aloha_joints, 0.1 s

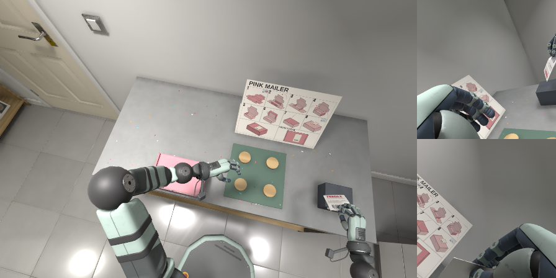R joints 113 60 21 123 -46 30 -94, 538 -209 1028, 64 31 -70, 70 15 70, 1, tips 12 33 104, 17 42 105, 4 50 104, -11 49 102. L joints 143 39 -17 123 -50 -5 -55, 456 191 1052, 12 -61 -79, -82 38 -42, 34, tips 13 -16 105, 18 -63 105, 4 -63 105, -10 -63 102. Torso joints 783. Base. Camera 259 191 1819, 34 18 -92, 47 -88 0
[2.500, 0.688, -0.302, 2.147, -0.878, -0.080, -0.955, 0.42, 0.013, -0.016, 0.105, 0.018, -0.063, 0.105, 0.004, -0.063, 0.105, -0.010, -0.063, 0.102, 1.974, 1.055, 0.373, 2.144, -0.811, 0.528, -1.639, 0.01, 0.012, 0.033, 0.104, 0.017, 0.042, 0.105, 0.004, 0.050, 0.104, -0.011, 0.049, 0.102, 0.783, 0.000, 0.000, 0.000]

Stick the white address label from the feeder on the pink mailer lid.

[2.480, 0.694, -0.295, 2.143, -0.882, -0.075, -0.968, 0.42, 0.013, -0.016, 0.105, 0.018, -0.063, 0.105, 0.004, -0.063, 0.105, -0.010, -0.063, 0.102, 1.880, 0.961, 0.493, 2.252, -0.890, 0.729, -1.756, 0.00, 0.012, 0.035, 0.102, 0.017, 0.039, 0.104, 0.004, 0.050, 0.104, -0.011, 0.050, 0.102, 0.789, 0.000, 0.000, 0.000]
